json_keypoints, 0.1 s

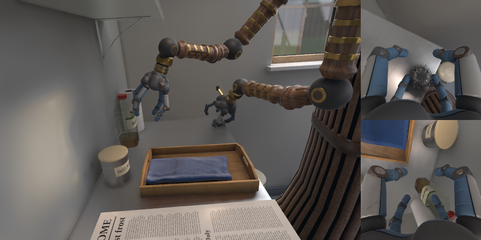R 740 130 210, 37 19 -91, 89 -34 30, 100, tips 0 -60 179, 60 0 179, 0 60 179, -60 0 179. L 456 -241 46, 44 -47 -76, -15 -88 46, 93, tips 0 56 179, 56 0 179, 0 -57 179, -57 0 179. Camera 403 911 504, 22 -90 -38, -98 -21 -6
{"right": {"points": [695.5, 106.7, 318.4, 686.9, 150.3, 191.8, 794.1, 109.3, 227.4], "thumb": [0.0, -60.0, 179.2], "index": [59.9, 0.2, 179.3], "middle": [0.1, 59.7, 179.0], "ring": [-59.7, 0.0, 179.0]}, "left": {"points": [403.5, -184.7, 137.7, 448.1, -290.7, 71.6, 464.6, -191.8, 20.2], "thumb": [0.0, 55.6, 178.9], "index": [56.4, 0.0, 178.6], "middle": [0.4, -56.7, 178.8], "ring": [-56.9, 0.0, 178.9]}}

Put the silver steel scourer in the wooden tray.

{"right": {"points": [695.6, 106.7, 318.4, 686.9, 150.2, 191.7, 794.2, 109.3, 227.3], "thumb": [0.0, -60.1, 179.1], "index": [60.0, 0.2, 179.2], "middle": [0.1, 59.8, 179.0], "ring": [-59.8, 0.0, 179.0]}, "left": {"points": [401.2, -182.1, 134.1, 447.2, -278.9, 63.2, 460.7, -198.2, 21.3], "thumb": [0.0, 43.6, 178.9], "index": [45.4, 0.0, 178.6], "middle": [0.4, -44.7, 178.8], "ring": [-44.9, 0.0, 178.9]}}
